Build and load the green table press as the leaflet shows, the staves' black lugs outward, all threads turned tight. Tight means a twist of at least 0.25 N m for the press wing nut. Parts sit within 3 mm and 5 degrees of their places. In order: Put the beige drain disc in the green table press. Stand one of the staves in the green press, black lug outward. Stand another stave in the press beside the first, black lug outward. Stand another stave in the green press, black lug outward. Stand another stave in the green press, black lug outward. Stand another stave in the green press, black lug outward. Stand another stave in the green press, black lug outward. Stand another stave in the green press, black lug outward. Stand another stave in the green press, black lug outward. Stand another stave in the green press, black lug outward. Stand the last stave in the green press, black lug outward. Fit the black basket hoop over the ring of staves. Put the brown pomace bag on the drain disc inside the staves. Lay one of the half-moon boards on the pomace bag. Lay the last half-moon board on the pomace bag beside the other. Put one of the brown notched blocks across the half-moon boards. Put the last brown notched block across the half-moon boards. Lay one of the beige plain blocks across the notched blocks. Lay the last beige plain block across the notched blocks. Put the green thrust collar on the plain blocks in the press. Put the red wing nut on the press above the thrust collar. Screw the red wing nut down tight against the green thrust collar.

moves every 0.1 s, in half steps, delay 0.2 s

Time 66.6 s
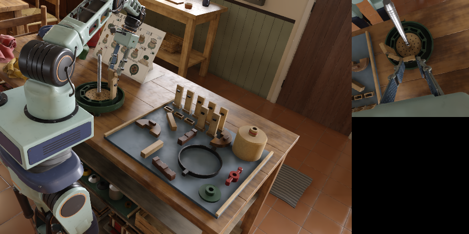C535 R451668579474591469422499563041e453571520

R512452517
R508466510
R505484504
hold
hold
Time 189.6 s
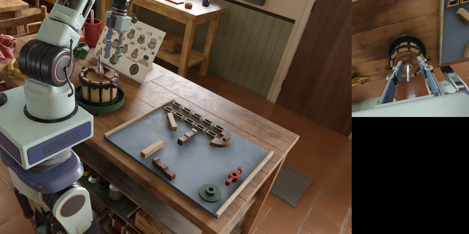C535 R454648566490598485583500445058e453537499

R624532445500458500500
R625534443500460500500
R625532443500460500500
R622532444500458500500
R622532444501458498500
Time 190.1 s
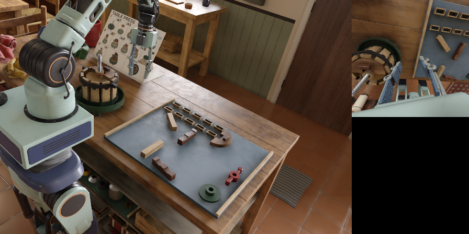C535 R484656553495598482597501476058e465538494

R624532445501458498500
R622532446500460500500
R624532445500460500500
R624532445501458498500
R624532445501458498500
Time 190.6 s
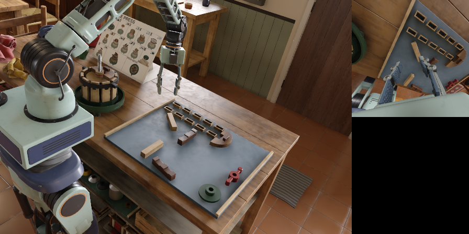C535 R518665538501598483599501515058e481544488

R622532446501458498500
R623532447501458498500e559550459
R624532445501458498500
R624532445501460498500
R618532448501460498500
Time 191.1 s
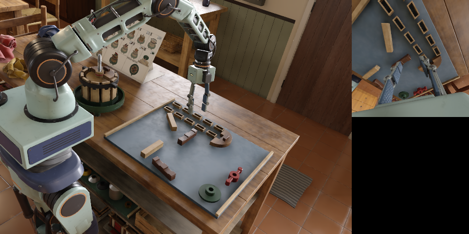C535 R551674523508599485586501551058e497556478

R596526458501468498500
R571518469501476498500
R538508484
R512502497501496498500
hold
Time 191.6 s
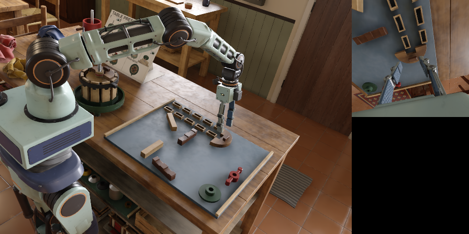C535 R579681510511599489565501576058e508574470

hold
R502526505499500497500
R503550508500498496500
R504554506
R504540500
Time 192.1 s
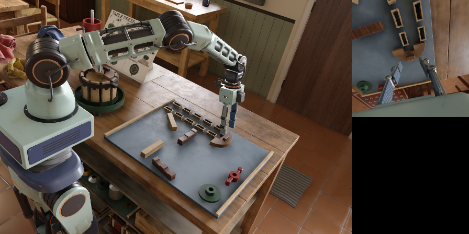C535 R581683510513599489564500577058e509576470

R503520499
R500506500
hold
R500500500500500500460
R500500500500500500460
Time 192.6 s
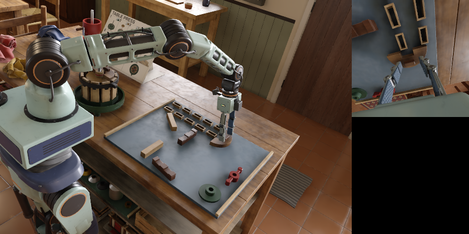C535 R582692510514598489563499578058e509582471

R500500500500500500460
R500500500500500500460
R500500500500500500466
R500500500
hold
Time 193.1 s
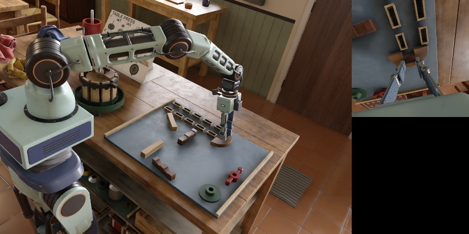C535 R582692510514598489563499578033e509582471

hold
R498472499
R488444501500504500500
R451434506500514500500
R407442510499524502500
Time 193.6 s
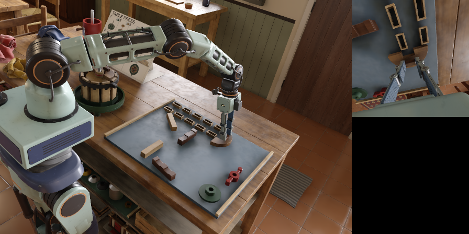C535 R582691510514598489563499578033e509580471

R381450514499528502500
R376454511499532502500
R373456512499534502500
R373456514498534504500e443426509
R373456514498534504500e441434508
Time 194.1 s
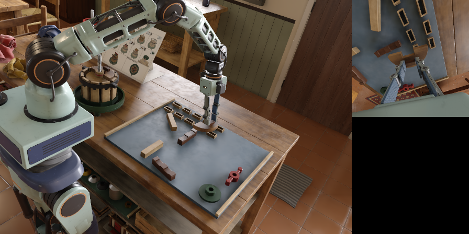C535 R559675513513598487578498563033e499554472

R371456513499534502500e437438508
R371456513499534502500
R374458515498532504500
R374458515498532504500
R373458514499534502500
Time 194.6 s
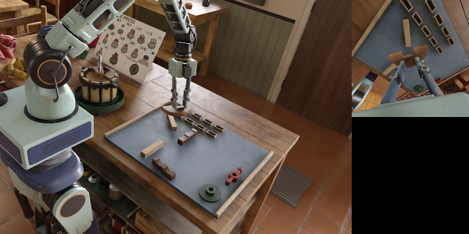C535 R524663516508598484593499536033e481535474

R373456514499534502500
R374456515499534502500
R373456517499534502500
R373458517499532502500
R372456516499532502500
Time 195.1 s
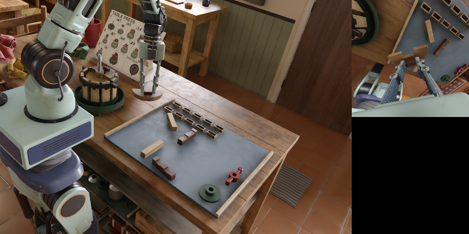C535 R490652520502598482600499506033e462522473

R372456516499534502500
R373456519500534504500
R375458522500534504500
R376460531499534502500
R384464548499532502500
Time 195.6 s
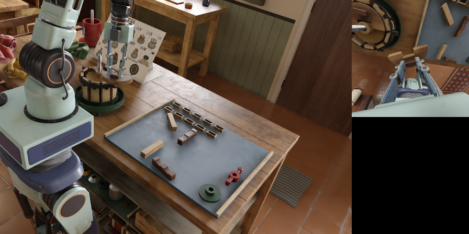C535 R456640524496598482597500475033e446515469

R420484580501528503500
R458508611501526503500
R488538613501530503500
R498560596502532501500
R500566557504522500500
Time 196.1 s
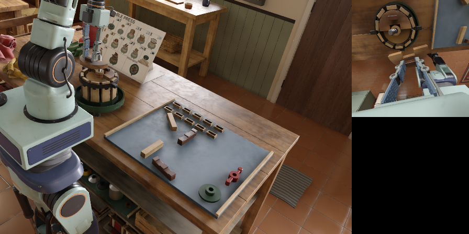C535 R431635543489598483585500447033e443521483

R502560525
R502536505
hold
R502500501500500500500
hold
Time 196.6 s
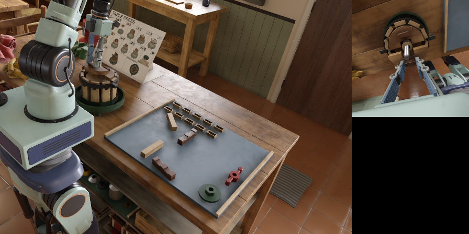C535 R431649554487598486577501436033e445528492

hold
R500506500501500498500
R500512500503502497500
R499518502
R502524501501500498500
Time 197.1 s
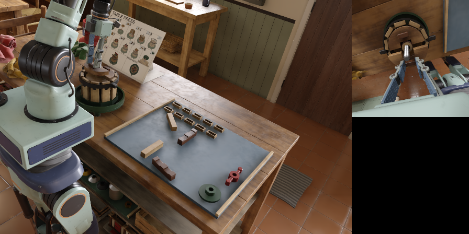C535 R431649554488598486577500436033e444528492

R502532501
R500536500
R498524499
hold
hold
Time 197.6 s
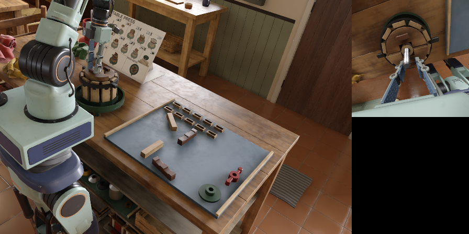C535 R432657554489599487577500436033e445530496

R500500500
hold
hold
R502502501503498499500
R500506500
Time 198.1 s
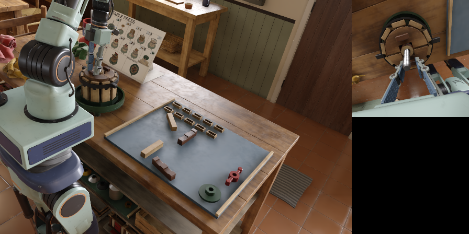C535 R431658554489599487577500436033e445531496

R500508500
R500506500
hold
hold
R500506500500500500510
R500506500500500500509
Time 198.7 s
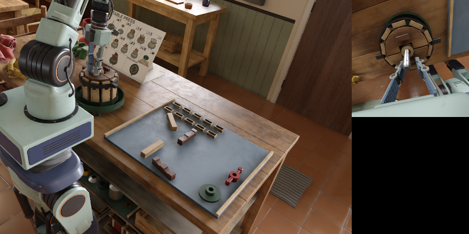C535 R431658554490599488577500436033e445531496

hold
hold
R502484501
R505456504
R504438506
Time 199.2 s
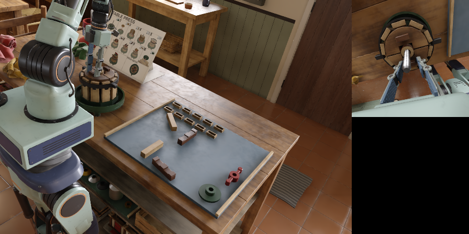C535 R432658554490599488577500436042e445531496

R504434506
R503452503
hold
R502496501
hold
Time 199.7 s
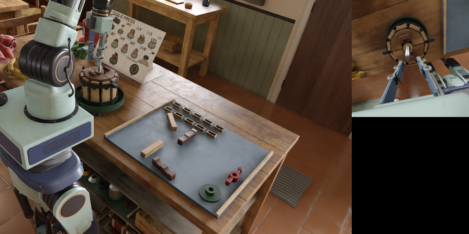C535 R432645555490599488577501437042e443526490

hold
R516510474501512498500
R531520446501522498500
R547526421503532499500
R558534401503538497500
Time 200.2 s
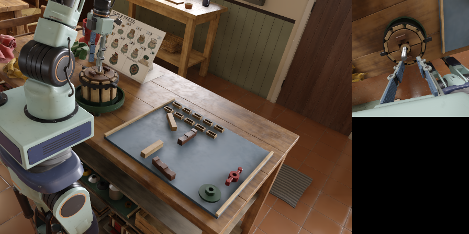C535 R435647552490599489574500432042e443525489

R564538393502542496500
R563538395502542496500
R565538400502542496500
R572538405500544496500e526492468
R583538415500546496500
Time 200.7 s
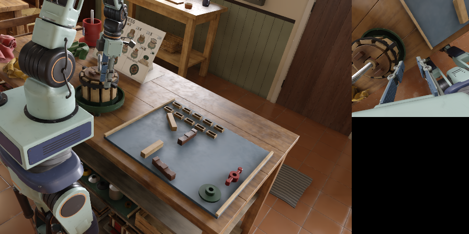C535 R451656525489599496544501410042e446518475

R593540426500546496540
R602542441498544495540
R610542456498544495540
R616540476498542495540
R621538490498540495540
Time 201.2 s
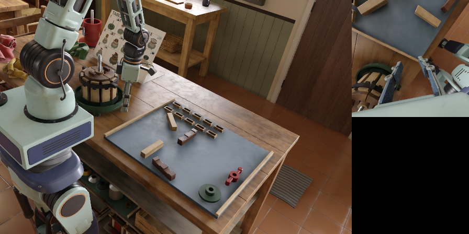C535 R476667505492600500503500400060e456519470

R624538502498538495540
R626536509498538495540
R624534513498536495500
R623534515500536496500
R621536514500536496500
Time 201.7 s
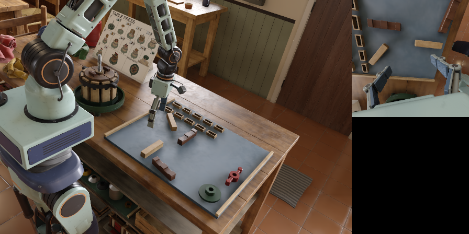C535 R509677504495600500466499406129e473530476

R619534513498536495500
R594526510498528495500
R568518509500520496500
R537510506502510496500
hold
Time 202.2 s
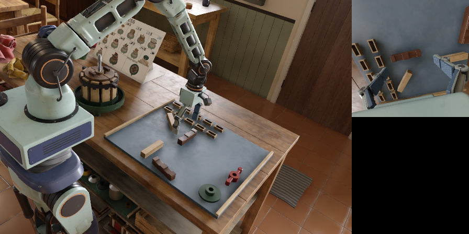C535 R540686507498600500438498421134e489549483

hold
hold
hold
hold
R503528499498502499500
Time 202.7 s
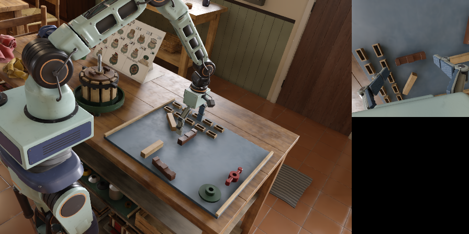C535 R541687507499600500437500422134e489550483

R503554497
R503560497
R503542497
R501524498500502500500
hold
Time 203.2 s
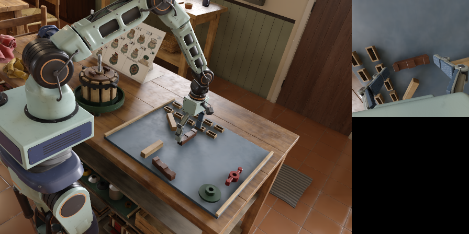C535 R542697507499600499437499423134e492556485

hold
R500498500501500498460
R500500500500500500460
R500500500500500500460
R500500500500500500460
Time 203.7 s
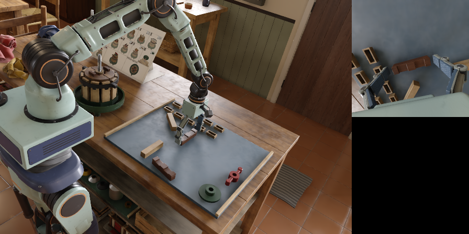C535 R542698507499600500436499423128e493558485

R500500500500500500460
R500500500500500500490
R500500500500500500490
R500500500500500500490
hold
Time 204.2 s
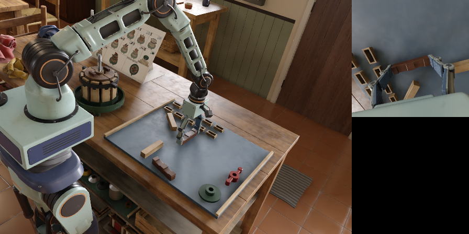C535 R542699507499600499436499423109e493558485

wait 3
R497470501
R489442506
R452432522
R415440541
R394444553
R385448555499498502500
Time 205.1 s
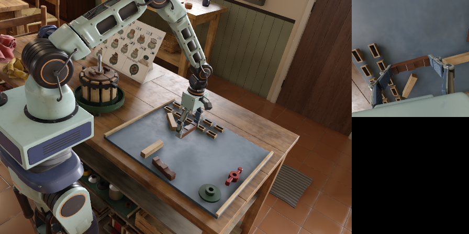C535 R535687510499600500436500423109e483546486

R385450555e422446513
R387450554e424452507
R385448555e421456505
R385448555e419460505
R386450556e421466499
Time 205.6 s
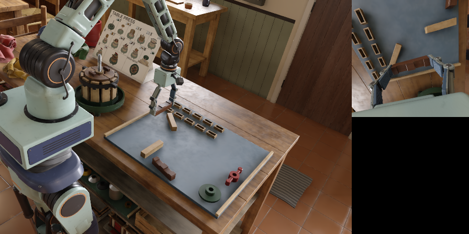C535 R505673525499600500436500423109e461532489

R389450555e427470495
R386450556e429474492
R384448557500498500500e434476490
R387450554e441482490
R388450557
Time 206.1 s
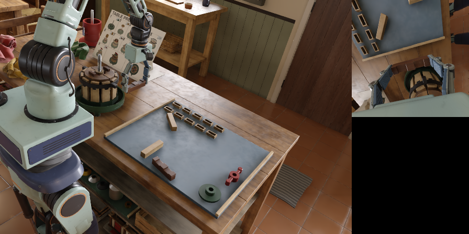C535 R477660538499600500436499423109e444525488

R392460554
R398476550
R434512534
R472542514
R494538504
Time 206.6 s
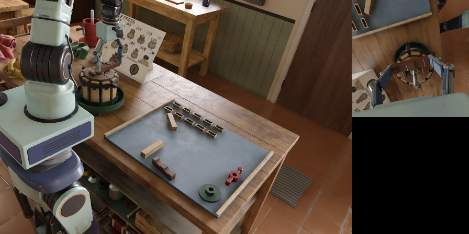C535 R444649554500600500437500422109e428523489

hold
hold
hold
R508508502
R513516501501502498500
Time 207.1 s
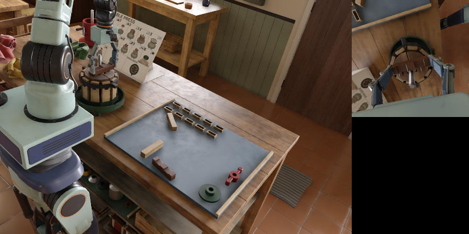C535 R443655555499600500437499422109e428525491

R508522502
R503522499
R500514500
hold
hold
